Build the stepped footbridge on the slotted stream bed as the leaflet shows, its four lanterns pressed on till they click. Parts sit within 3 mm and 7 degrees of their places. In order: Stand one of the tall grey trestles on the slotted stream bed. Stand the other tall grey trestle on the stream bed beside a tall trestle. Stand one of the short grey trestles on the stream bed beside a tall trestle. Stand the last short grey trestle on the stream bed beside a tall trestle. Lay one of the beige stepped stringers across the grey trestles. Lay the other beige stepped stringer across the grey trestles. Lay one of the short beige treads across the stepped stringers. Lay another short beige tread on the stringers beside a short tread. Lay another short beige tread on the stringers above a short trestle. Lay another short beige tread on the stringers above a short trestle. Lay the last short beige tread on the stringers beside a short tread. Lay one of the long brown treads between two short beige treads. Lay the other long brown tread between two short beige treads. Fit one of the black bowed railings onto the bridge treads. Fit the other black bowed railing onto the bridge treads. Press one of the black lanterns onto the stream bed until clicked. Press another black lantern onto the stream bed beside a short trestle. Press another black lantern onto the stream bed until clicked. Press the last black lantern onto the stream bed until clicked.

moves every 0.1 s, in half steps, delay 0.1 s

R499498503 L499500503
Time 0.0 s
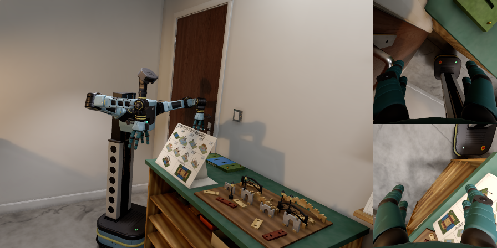C511 R448598587500600500536500593112t519434631i519566631m481566631r481434631e376548612 L538601737500600500464500407112t519566631i519434631m481434631r481566631e512557808

E492500
E472499
E441498
E408497
E378496
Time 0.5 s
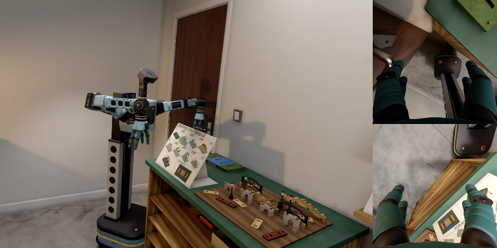C511 R449598587500600500536500593112t519434631i519566631m481566631r481434631e376548612 L538601737500600500464500407112t519566631i519434631m481434631r481566631e512557808

E355495
E341494
E338494
E346495
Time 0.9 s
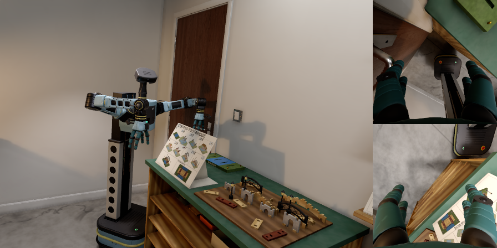C511 R449598587500600500536500593112t519434631i519566631m481566631r481434631e376548612 L538601737500600500464500407112t519566631i519434631m481434631r481566631e512557808

E363495
E390496
E424497
hold
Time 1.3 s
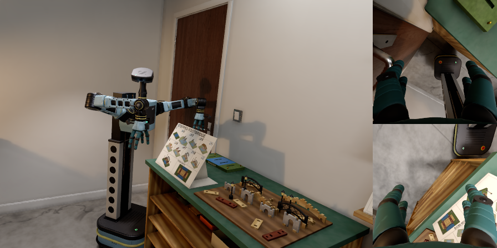C511 R449598587500600500536500593112t519434631i519566631m481566631r481434631e376548612 L538601737500600500464500407112t519566631i519434631m481434631r481566631e512557808

hold
hold
hold
hold
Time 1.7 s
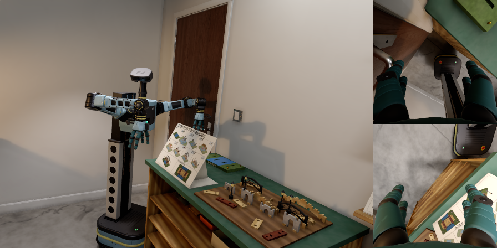C511 R449598587500600500536500593112t519434631i519566631m481566631r481434631e376548612 L538601737500600500464500407112t519566631i519434631m481434631r481566631e512557808

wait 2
R499496502 L499496502
R499488502e500490500 L499488502e500488500
R499474502e500474500 L499472502e500474500
R499456502e500458500 L499456502e500458500
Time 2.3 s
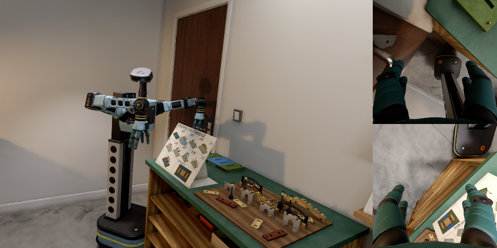C511 R449597587500600500536500593112t519434631i519566631m481566631r481434631e376547612 L538599737500600500464500407112t519566631i519434631m481434631r481566631e512556808

R497440503e501450498 L499442502e501448498
R497430503e501446498 L499432502e501442498
R498434500e501444498 L498434500e501440498
R498436500e501442498 L498436500e500440498
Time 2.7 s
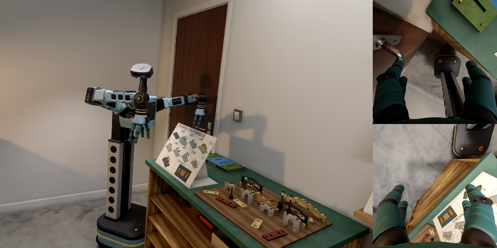C511 R448587587500600500536500593112t519434631i519566631m481566631r481434631e376538612 L538589737500600500464500407112t519566631i519434631m481434631r481566631e512547808

R499442502e502442500 L499442502e500442500
R499442502e502444500 L499444502e500444500
R499444502e502448500 L499446502e500446500
R499448502e501450498 L499450502e500450500
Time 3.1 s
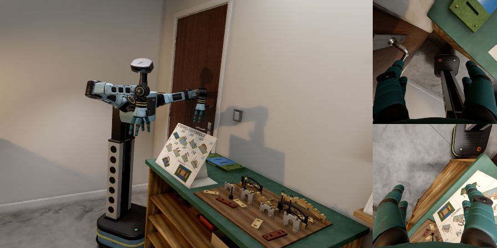C511 R449577587500600500536500593112t519434631i519566631m481566631r481434631e376529612 L538580737500600500464500407112t519566631i519434631m481434631r481566631e512538808

R499446502e501450498 L499446502e500448500
R499448502e501448498 L499448502e500448500
R499444502e502446500 L499444502e500446500
R499448502e502448500 L499448502e500448500
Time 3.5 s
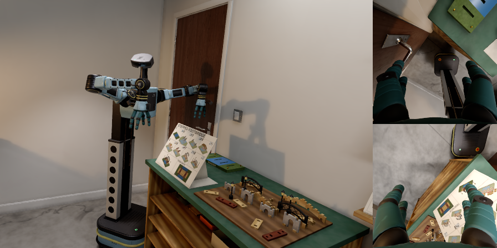C511 R449568587500600500536500593112t519434631i519566631m481566631r481434631e376520612 L538570737500600500464500407112t519566631i519434631m481434631r481566631e512529808

R499458502e500450500 L499458502e500452500
R499474502e500464498 L499474502e500466502
hold
hold
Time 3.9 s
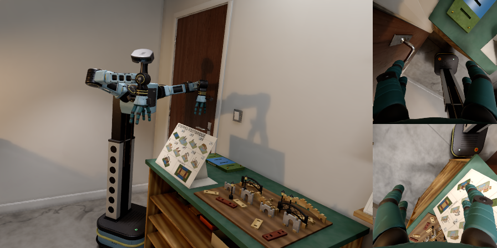C511 R448564587500600500536500593112t519434631i519566631m481566631r481434631e376514612 L538566737500600500464500407112t519566631i519434631m481434631r481566631e512523808

hold
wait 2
R503494503499504496500
R513490503498510490500
R527484501496520483500
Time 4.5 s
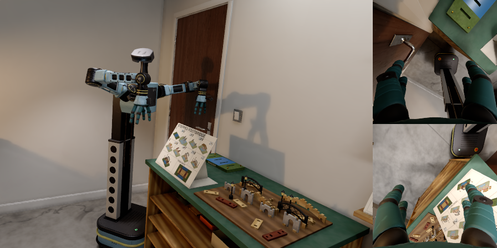C511 R449563587501600500537500593112t519434631i519566631m481566631r481434631e376513612 L538566737500600500464500407112t519566631i519434631m481434631r481566631e512523808

R544474501496530474500
R562462501495542464500e500516494
R577448503499552455500e502522491
R590432506504560443500e503528489
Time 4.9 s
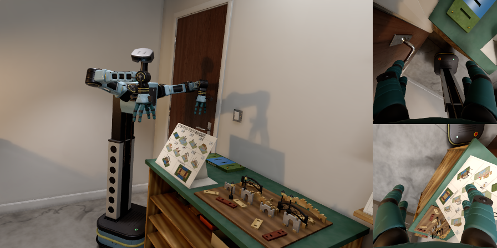C511 R457559587515599496552496585112t519434631i519566631m481566631r481434631e376515611 L538566737500600500464500407112t519566631i519434631m481434631r481566631e512523808

R599412510512566433500e505528488
R605390515522572424500e503528489
R607366523534576415500e504524491
R603340532546576406500e506526490
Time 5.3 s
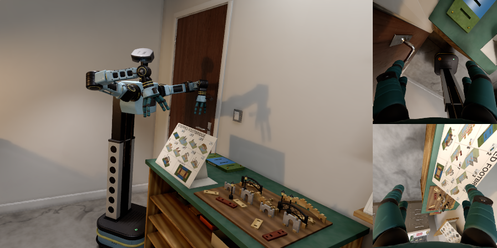C511 R474545588547588491573467559112t519434631i519566631m481566631r481434631e377520609 L538566737500600500464500407112t519566631i519434631m481434631r481566631e512523808

R596316544561570398500e508526490
R580290556578562394500e513528486
R558270568592548390500e515528486
R537244581608528382500e521528484
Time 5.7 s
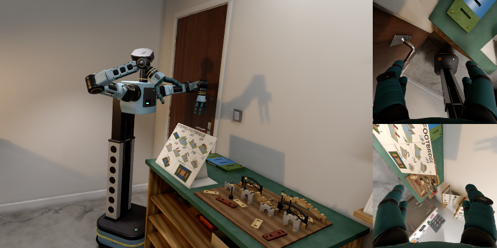C511 R490515595583555489556418511112t519434631i519566631m481566631r481434631e379524607 L538566737500600500464500407112t519566631i519434631m481434631r481566631e512523808

R519220590614496372500e533536477
R502208588607464362500e551534473
R478210576590444358500e569528470
R449226558578438361500e579516476
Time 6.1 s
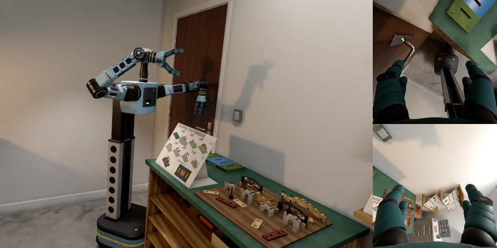C511 R494470608599490506494411454112t519434631i519566631m481566631r481434631e386529603 L538566737500600500464500407112t519566631i519434631m481434631r481566631e512523808

R419248545570438367500e583496477 Le498496500
R394274539564440377500e583480485
R379304535558442384500e578464491
R374336532552446394500e574448498
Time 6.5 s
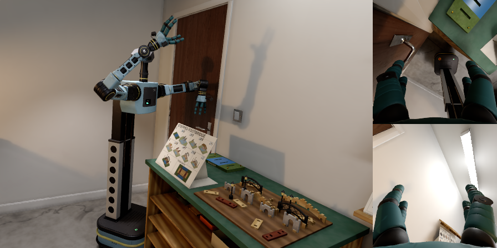C511 R481429615562424517466454418112t519434631i519566631m481566631r481434631e399528600 L538566737500600500464500407112t519566631i519434631m481434631r481566631e512522808

R375368527546450404500e563438505
R382398523538456414500e554432511
R390422522532462424500e543436514
R400442521529468433500e533436518
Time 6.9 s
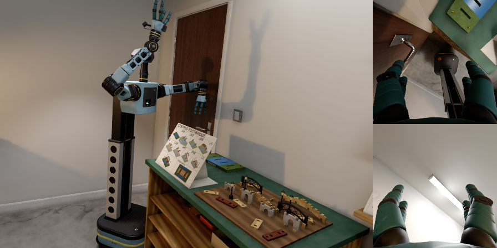C511 R459405619507400503480496402112t519434631i519566631m481566631r481434631e408518601 L538566737500600500464500407112t519566631i519434631m481434631r481566631e512522808

R410458519523472443500e523442519
R424472517518478450500e517448518
R438482516514484459500e513456517
R454488514511488470500e510466514
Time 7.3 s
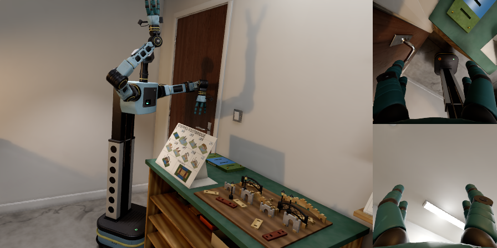C511 R446400621481402492493509401112t519434631i519566631m481566631r481434631e411509604 L538566737500600500464500407112t519566631i519434631m481434631r481566631e512522808

R469494510506492482500e504480509
R483496506504496491500
R490498502
hold
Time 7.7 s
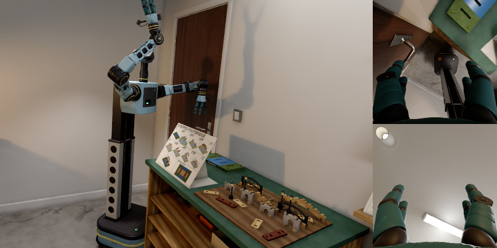C511 R441399622471405487499514401112t519434631i519566631m481566631r481434631e411507605 L538566737500600500464500407112t519566631i519434631m481434631r481566631e512523808

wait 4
R497498505
R495498505
hold
hold
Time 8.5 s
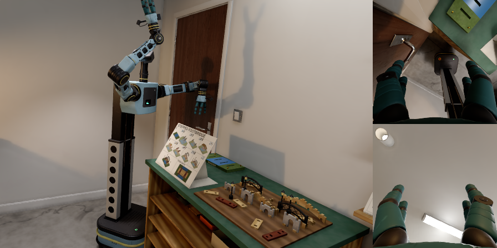C511 R441399623471405487499514401112t519434631i519566631m481566631r481434631e411507605 L538566737500600500464500407112t519566631i519434631m481434631r481566631e512523808

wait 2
R495500505500500498500
R491500513497498497500
R481500530494492491500
R467500550490484484500
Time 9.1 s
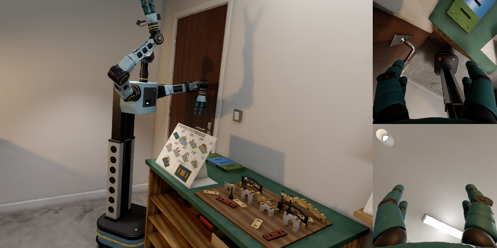C511 R441399623470406487500513401112t519434631i519566631m481566631r481434631e411506605 L538566737500600500464500407112t519566631i519434631m481434631r481566631e512523808

R448504571485476473500e531490507
R427512586481468464500e543492508
R407522596478458454500e554494509
R385538591478448444500e563494511
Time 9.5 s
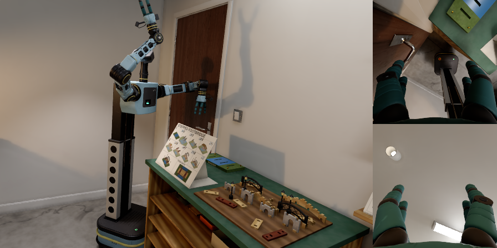C511 R432400634458410490515504401112t519434631i519566631m481566631r481434631e417505606 L538566737500600500464500407112t519566631i519434631m481434631r481566631e512523808

R364558575477440434500e569498513
R347584547480432422500e579504517
R335612509484426413500e585512520
R336642463492422403500e592522522
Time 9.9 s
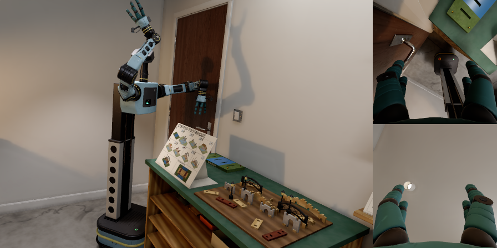C511 R410410646433428481544482412112t519434631i519566631m481566631r481434631e428505608 L538566737500600500464500407112t519566631i519434631m481434631r481566631e512523808

R347674417500420393500e597532525
R368708377514422383500e599540531
R383732356529432379500e594538536
R383744356554448385500e581518544
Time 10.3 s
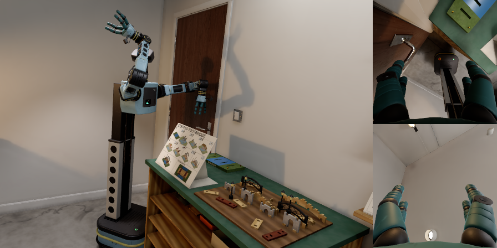C511 R386439633420472448559451436112t519434631i519566631m481566631r481434631e442512612 L538566737500600500464500407112t519566631i519434631m481434631r481566631e512523808

R380746369581460403500e567488553
R392748381601458425500e552464559
R426750393611448443500e540450562
R474748404613434457500e532448562
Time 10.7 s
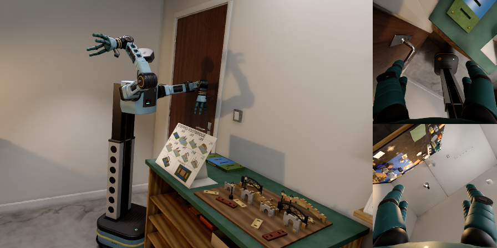C511 R367480611436537433548451427112t519434631i519566631m481566631r481434631e452509620 L538566737500600500464500407112t519566631i519434631m481434631r481566631e512523808

R520738417610422468500e528450563
R558722434603412476500e526454564
R583698452595406482500e522458564
R598672471583402487500e518462562
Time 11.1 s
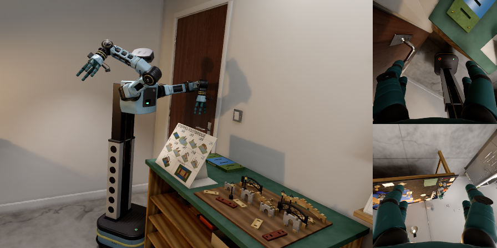C511 R371519597473582450573484433112t519434631i519566631m481566631r481434631e456501630 L538566737500600500464500407112t519566631i519434631m481434631r481566631e512522808

R602644489572404492500e517470558
R599618500561408495500e514472554
R589594509551416497500e512478548
R578574513541426498500e509480543
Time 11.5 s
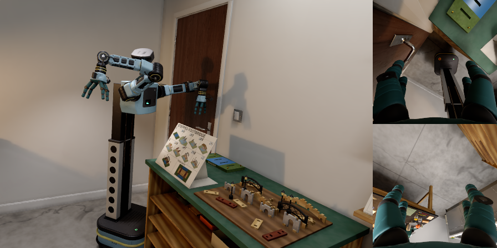C511 R388543595495598480597500477112t519434631i519566631m481566631r481434631e459497639 L538566737500600500464500407112t519566631i519434631m481434631r481566631e512522808

R564554515532440498500e507486535
R547538513524454498500e505488528
R530524511516468498500e502492518
R514512507e501496510
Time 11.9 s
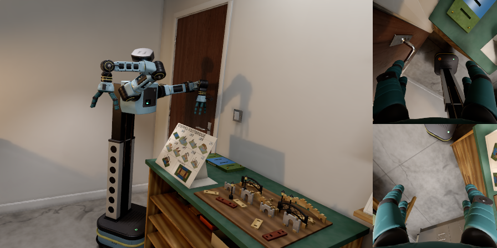C511 R398552598499600498599501510112t519434631i519566631m481566631r481434631e460495644 L538566737500600500464500407112t519566631i519434631m481434631r481566631e512523808

hold
hold
R498500500
hold
hold
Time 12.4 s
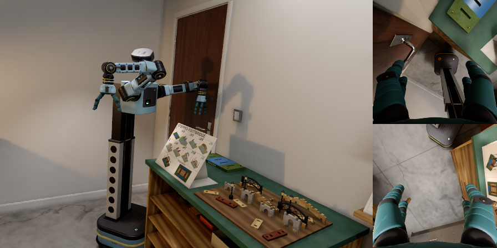C511 R400554598500600500599500516112t519434631i519566631m481566631r481434631e460494645 L538566737500600500464500407112t519566631i519434631m481434631r481566631e512523808

hold
hold
R498500500
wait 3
B498499503
B496497508
B493495513
L494498501 B490493517
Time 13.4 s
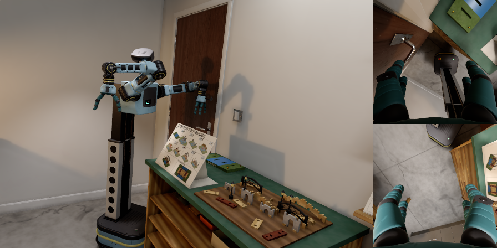C511 R401554598500600500599500517112t519434631i519566631m481566631r481434631e460494645 L537566739500600500465500406112t519566631i519434631m481434631r481566631e509523810

B487491522
B485489527
B483487532
B480486537
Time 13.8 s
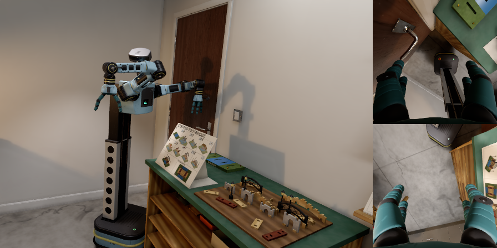C511 R403554595500600500597500523112t519434631i519566631m481566631r481434631e458494647 L529566745500600500472500404112t519566631i519434631m481434631r481566631e495523815

B477484542
B475482546
B473479550
B471478554
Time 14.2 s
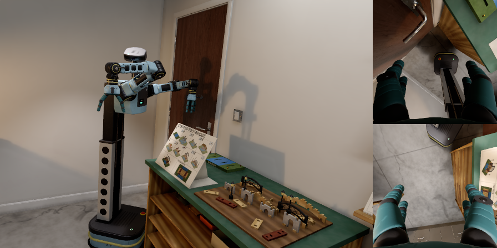C511 R408553592500600500594500535112t519434631i519566631m481566631r481434631e457494650 L515566756500600500484500401112t519566631i519434631m481434631r481566631e472523821

B468476558
B467475562
B465473565
B463472569
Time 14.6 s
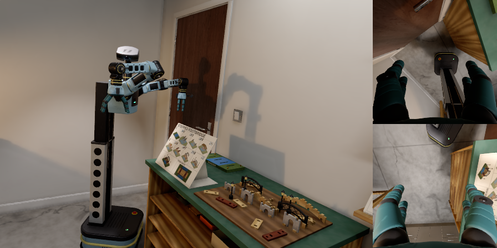C511 R415554588500600500586500551112t519434631i519566631m481566631r481434631e454494653 L494566768500600500501500400112t519566631i519434631m481434631r481566631e439523824

B461470572
B460469575
B459467578
B457466581
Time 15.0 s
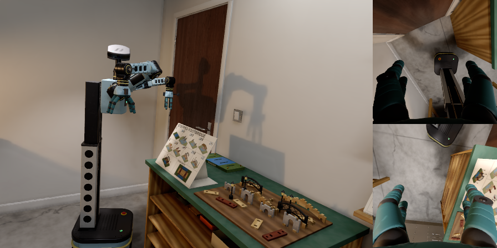C511 R425553584500600500574500567112t519434631i519566631m481566631r481434631e450494656 L465566777500600500521500402112t519566631i519434631m481434631r481566631e399523821

B456465583
B455464585
B454463587
B453463588
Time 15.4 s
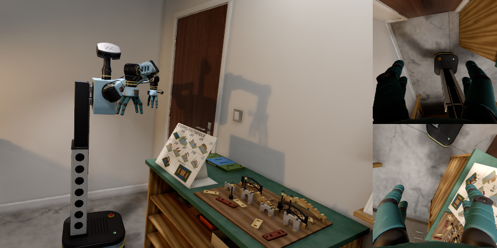C511 R438553583500600500556500583112t519434631i519566631m481566631r481434631e444494659 L430566779500600500544500410112t519566631i519434631m481434631r481566631e355523806

B453463589
B452462590
B452461592
B452461592
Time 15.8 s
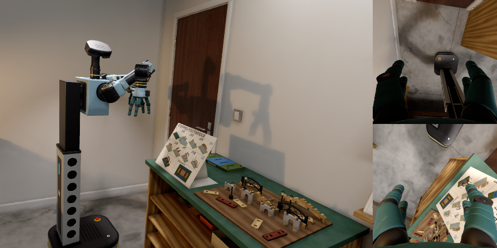C511 R452553586500600500530500595112t519434631i519566631m481566631r481434631e437495660 L389566772500600500568500427112t519566631i519434631m481434631r481566631e313523779

B452461592
B451461592
B451461592
B452461592
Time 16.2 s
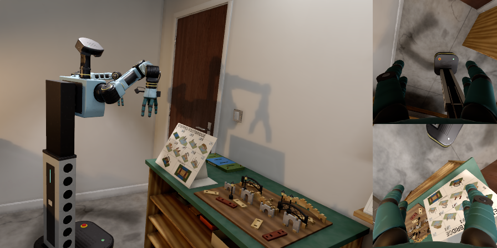C511 R463553591500600500507500600112t519434631i519566631m481566631r481434631e430495659 L358566757500600500583500444112t519566631i519434631m481434631r481566631e280523742

B452461591
B453462589
B454463588
B455464586
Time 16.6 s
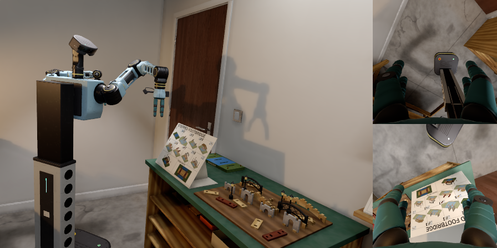C511 R473553599500600500481500598112t519434631i519566631m481566631r481434631e424495657 L330566733500600500594500467112t519566631i519434631m481434631r481566631e258523699

B455464585
B456465582
B457467580
B459468577
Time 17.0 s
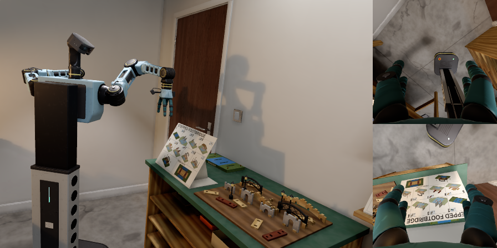C511 R481553609500600500458500591112t519434631i519566631m481566631r481434631e419495654 L309566704500600500600500491112t519566631i519434631m481434631r481566631e247523655

B460469574
B462470571
B464472568
B466473565
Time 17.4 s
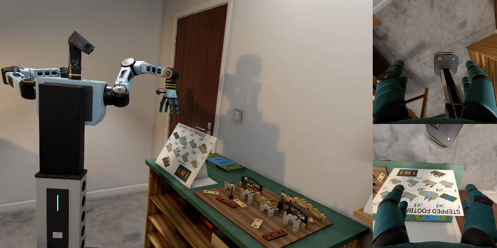C511 R485554619500600500440500580112t519434631i519566631m481566631r481434631e416495650 L298566676500600500599500512112t519566631i519434631m481434631r481566631e247523616

B467475561
B469477557
B471479553
B474480549
